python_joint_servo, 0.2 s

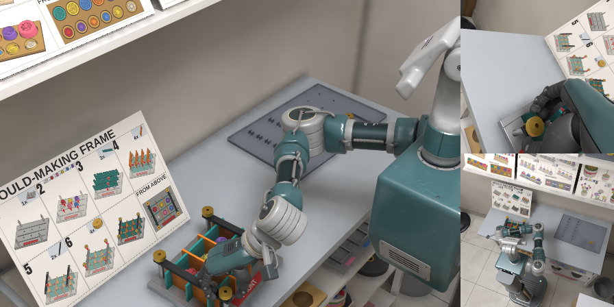R joints 80 -17 -90 106 45 -92 83, 298 306 93, 0 -2 -100, 80 60 -1, 37, tips 15 21 124, 24 73 125, 6 73 125, -10 41 64, -21 39 58. Torso joints 667. Base. Camera -220 868 1034, 53 -59 -61, -75 -66 -1
arm.servo_j([1.403, -0.296, -1.573, 1.845, 0.790, -1.608, 1.450])
arm.gripper.move(0.037)
arm.move_thumb(0.015, 0.021, 0.124)
arm.move_index(0.024, 0.073, 0.125)
arm.move_middle(0.006, 0.073, 0.125)
arm.move_ring(-0.010, 0.041, 0.064)
arm.move_little(-0.021, 0.039, 0.058)
torso.move(0.667)
base.move(0.000, 0.000, 0.000)

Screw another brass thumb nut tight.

arm.servo_j([1.411, -0.191, -1.561, 1.873, 0.873, -1.344, 1.071])
arm.gripper.move(0.039)
arm.move_thumb(0.015, 0.020, 0.124)
arm.move_index(0.024, 0.074, 0.125)
arm.move_middle(0.006, 0.074, 0.125)
arm.move_ring(-0.010, 0.041, 0.065)
arm.move_little(-0.021, 0.039, 0.060)
